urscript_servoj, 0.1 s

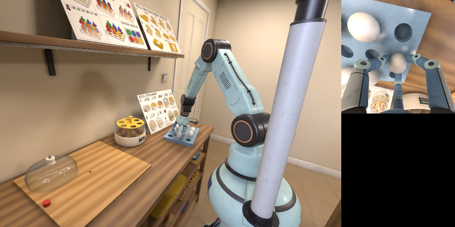R joints 35 35 112 16 26 -128, 397 -262 48, 10 2 -99, 19 98 4, 40, tips 0 -28 147, 24 14 146, -24 14 146. Torso joints 317. Base. Camera 21 619 540, 43 -83 -34, -87 -49 8
servoj([0.6122, 0.6173, 1.9574, 0.2785, 0.4487, -2.2374])
rq_move(184)
set_thumb([0.000, -0.028, 0.147])
set_index([0.024, 0.014, 0.146])
set_middle([-0.024, 0.014, 0.146])
set_torso([0.317])
set_base([0.000, 0.000, 0.0000])

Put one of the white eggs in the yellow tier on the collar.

servoj([0.6116, 0.6172, 1.9582, 0.2798, 0.4480, -2.2374])
rq_move(211)
set_thumb([0.000, -0.026, 0.146])
set_index([0.020, 0.012, 0.146])
set_middle([-0.020, 0.012, 0.145])
set_base([0.000, 0.000, 0.0001])
